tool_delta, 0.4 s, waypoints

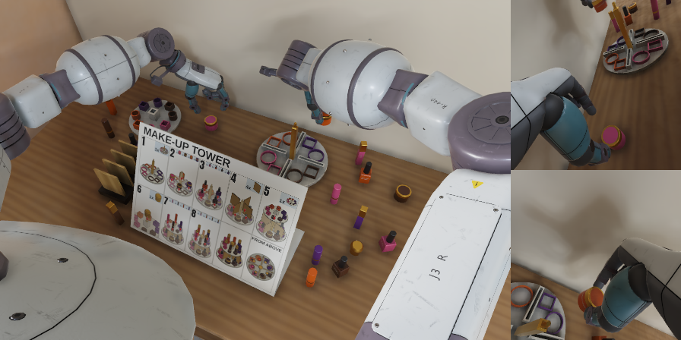R 173 743 744, 17 98 -9, 57 -2 82, 19, tips 21 31 153, 23 84 155, 9 56 79. L -151 845 869, 3 100 0, -99 3 -10, 37, tips 21 -19 153, 21 -97 154, 9 -54 93. Base. Camera 923, -1 80 60, 100 1 0

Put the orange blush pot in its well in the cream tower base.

R584497508496501484485t501518496i502483496m500500500 L501500500500500500499t500500500i500500500m500500501 B500500500
